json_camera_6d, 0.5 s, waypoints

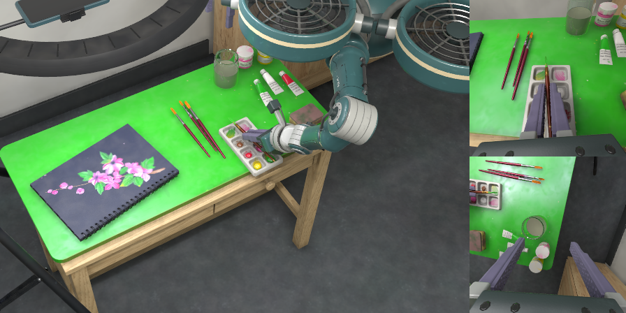R -42 -373 1743, -7 73 68, -61 -58 55, 80. L 38 -56 1695, -52 -8 85, 77 -48 43, 7. Camera 1917, 5 -62 -78
{"right": {"position": [-0.042, -0.373, 1.743], "rotation": [-0.793, 0.376, -0.479, -0.605, -0.575, 0.551], "gripper": 0.080}, "left": {"position": [0.038, -0.056, 1.695], "rotation": [-0.375, -0.875, -0.306, 0.768, -0.478, 0.426], "gripper": 0.007}}

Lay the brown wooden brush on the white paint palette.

{"right": {"position": [-0.042, -0.373, 1.743], "rotation": [-0.793, 0.375, -0.479, -0.605, -0.575, 0.551], "gripper": 0.080}, "left": {"position": [0.038, -0.046, 1.707], "rotation": [-0.375, -0.876, -0.305, 0.768, -0.477, 0.426], "gripper": 0.005}}
